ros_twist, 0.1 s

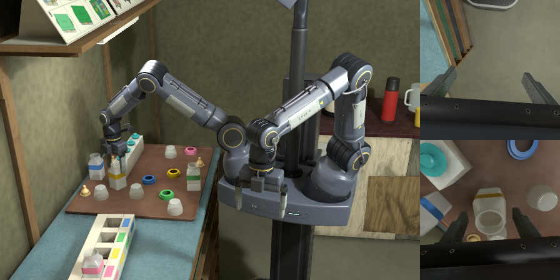R 75 -694 97, 0 0 -100, 30 95 0, 74. L 445 15 279, 0 0 -100, 0 100 0, 110. Base. Camera 1516 304 988, -84 -34 -41, -37 93 -1

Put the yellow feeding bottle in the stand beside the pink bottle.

right_twist: {linear: {x: 0.001, y: 0.001, z: -0.086}, angular: {x: 0.00, y: 0.00, z: 0.00}}
right_gripper: {position: 0.074}
left_twist: {linear: {x: 0.000, y: 0.000, z: 0.000}, angular: {x: 0.00, y: 0.00, z: 0.00}}
left_gripper: {position: 0.110}
cmd_vel: {linear: {x: 0.000, y: 0.000}, angular: {z: 0.00}}
